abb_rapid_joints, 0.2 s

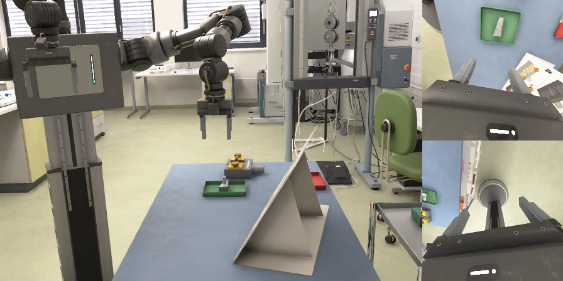R joints 152 7 -126 124 -35 39 -154, 379 -80 413, 0 0 -100, 0 -100 0, 110. L joints 122 56 -131 121 -70 8 113, 431 401 224, 0 0 -100, 59 81 0, 72. Torso joints 847. Base. Camera 1673 -184 562, -88 40 -25, 42 90 -4
T_ROB_R: MoveAbsJ [152.5,7.3,-126.2,123.5,-34.5,39.3,-154.3], vmax, fine, tool0;
T_ROB_R: g_MoveTo 110.0;
T_ROB_L: MoveAbsJ [121.9,56.3,-131.2,120.7,-69.6,7.9,113.3], vmax, fine, tool0;
T_ROB_L: g_MoveTo 72.0;
Set_torso [847.1];
Set_base [0.0,0.0,0.0];

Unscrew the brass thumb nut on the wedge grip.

T_ROB_R: MoveAbsJ [152.5,7.3,-126.3,123.5,-34.6,39.3,-154.3], vmax, fine, tool0;
T_ROB_L: MoveAbsJ [118.6,63.8,-131.5,122.7,-70.6,2.3,99.1], vmax, fine, tool0;
T_ROB_L: g_MoveTo 64.0;
Set_base [0.1,0.0,0.0];
